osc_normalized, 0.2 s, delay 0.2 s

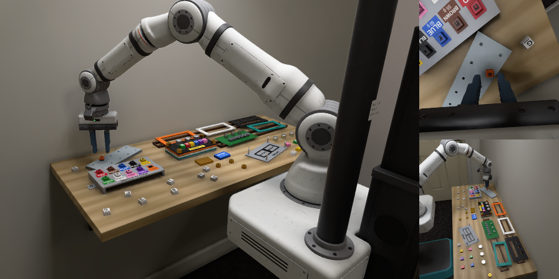R 658 294 52, 1 -1 -100, 52 85 0, 28. Camera -328 664 498, 71 -59 -37, -63 -78 3

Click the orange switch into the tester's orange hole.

[-0.001, 0.002, -0.003, 0.000, 0.000, 0.000, 0.49]
